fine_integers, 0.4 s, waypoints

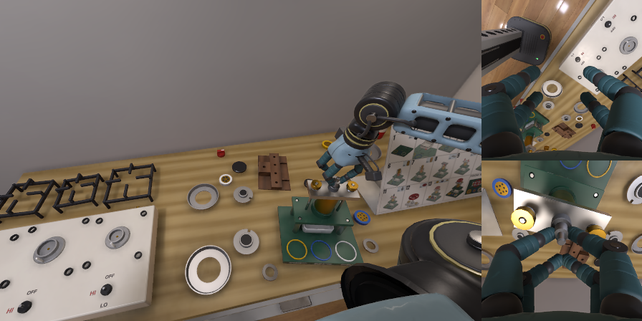R 320 -421 246, 11 -3 -99, 27 96 0, 9, tips 18 -13 129, 19 12 130, -19 5 127, -19 -4 127. L 303 240 423, 0 0 -100, 94 33 0, 49, tips 19 33 131, 19 -33 131, -19 -33 131, -19 33 131. Base. Head -29 46. Camera 123 -39 668, 61 -33 -72, -48 -88 0
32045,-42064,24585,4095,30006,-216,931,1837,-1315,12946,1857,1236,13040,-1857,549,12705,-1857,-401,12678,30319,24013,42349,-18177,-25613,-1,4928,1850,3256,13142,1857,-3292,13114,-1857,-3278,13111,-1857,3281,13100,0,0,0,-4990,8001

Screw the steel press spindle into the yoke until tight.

31854,-42415,24585,7697,29321,-397,0,1838,1381,11353,1857,-2763,9839,-1857,-2496,10310,-1857,2698,10179,30336,24037,42351,-18028,-25715,8,4981,1850,3273,13144,1857,-3257,13111,-1857,-3297,13111,-1857,3274,13128,-17,-20,-5,-4966,8001
